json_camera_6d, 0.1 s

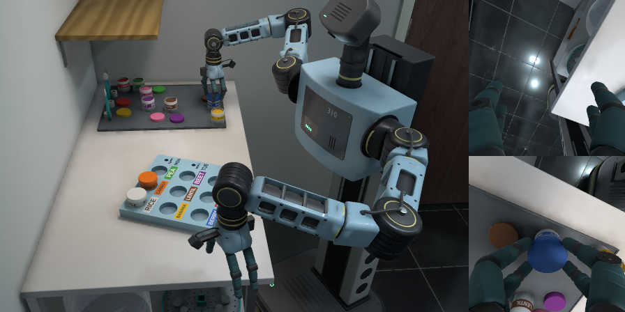R -80 -239 1690, -2 81 58, 48 52 -71, 37, tips 19 -26 131, 19 28 131, -19 29 131, -19 -28 131. L -7 234 923, -2 81 58, -48 -52 71, 112, tips 19 66 131, 19 -66 131, -19 -66 131, -19 66 131. Base. Camera 1676, 2 -81 -58
{"right": {"position": [-0.080, -0.239, 1.690], "rotation": [0.876, -0.267, 0.402, 0.482, 0.517, -0.707], "gripper": 0.037, "thumb": [0.019, -0.026, 0.131], "index": [0.019, 0.028, 0.131], "middle": [-0.019, 0.029, 0.131], "ring": [-0.019, -0.028, 0.131]}, "left": {"position": [-0.007, 0.234, 0.923], "rotation": [-0.877, 0.264, -0.401, -0.480, -0.517, 0.709], "gripper": 0.112, "thumb": [0.019, 0.066, 0.131], "index": [0.019, -0.066, 0.131], "middle": [-0.019, -0.066, 0.131], "ring": [-0.019, 0.066, 0.131]}, "base": [0.000, 0.000, 0.000]}

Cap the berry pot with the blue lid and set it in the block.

{"right": {"position": [-0.080, -0.228, 1.698], "rotation": [0.876, -0.267, 0.402, 0.482, 0.519, -0.706], "gripper": 0.022, "thumb": [0.019, -0.018, 0.129], "index": [0.019, 0.012, 0.127], "middle": [-0.019, 0.013, 0.127], "ring": [-0.019, -0.011, 0.126]}, "left": {"position": [-0.007, 0.235, 0.923], "rotation": [-0.877, 0.264, -0.401, -0.480, -0.518, 0.708], "gripper": 0.112, "thumb": [0.019, 0.066, 0.131], "index": [0.019, -0.066, 0.131], "middle": [-0.019, -0.066, 0.131], "ring": [-0.019, 0.066, 0.131]}, "base": [0.000, 0.000, 0.000]}
